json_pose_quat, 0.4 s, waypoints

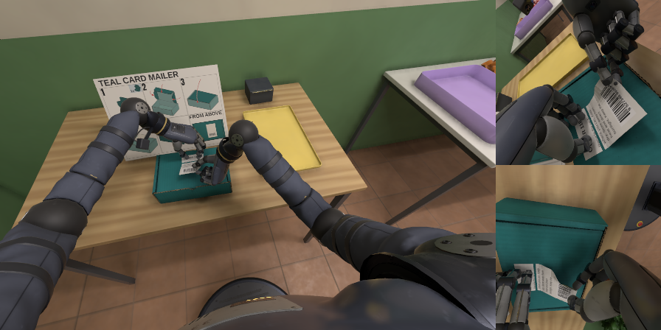R 511 43 902, 43 84 -34, -41 -15 -90, 2, tips 15 37 124, 17 62 126, 6 45 62, -10 42 56, -22 42 51. L 598 59 870, 0 -1 -100, 8 100 -1, 24, tips 16 -28 124, 21 -68 126, 4 -67 125, -13 -68 121, -27 -70 109. Base. Head -15 54. Camera 121 -19 1414, 57 -15 -80, -25 -97 0
{"right": {"position": [0.511, 0.043, 0.902], "rotation": [0.572, -0.757, 0.311, -0.049], "gripper": 0.002, "thumb": [0.015, 0.037, 0.124], "index": [0.017, 0.062, 0.126], "middle": [0.006, 0.045, 0.062], "ring": [-0.010, 0.042, 0.056], "little": [-0.022, 0.042, 0.051]}, "left": {"position": [0.598, 0.059, 0.870], "rotation": [0.001, 0.039, 0.999, -0.005], "gripper": 0.024, "thumb": [0.016, -0.028, 0.124], "index": [0.021, -0.068, 0.126], "middle": [0.004, -0.067, 0.125], "ring": [-0.013, -0.068, 0.121], "little": [-0.027, -0.070, 0.109]}, "base": [0.000, 0.000, 0.000], "head": [-0.254, 0.936]}

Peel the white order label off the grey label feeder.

{"right": {"position": [0.502, 0.044, 0.903], "rotation": [0.573, -0.757, 0.310, -0.046], "gripper": 0.000, "thumb": [0.015, 0.036, 0.124], "index": [0.017, 0.056, 0.124], "ring": [-0.010, 0.042, 0.057], "little": [-0.022, 0.042, 0.050]}, "left": {"position": [0.599, 0.061, 0.863], "rotation": [0.000, 0.037, 0.999, -0.001], "gripper": 0.026, "thumb": [0.013, -0.027, 0.125], "index": [0.021, -0.067, 0.125], "middle": [0.004, -0.069, 0.127], "ring": [-0.013, -0.069, 0.121], "little": [-0.027, -0.071, 0.109]}}
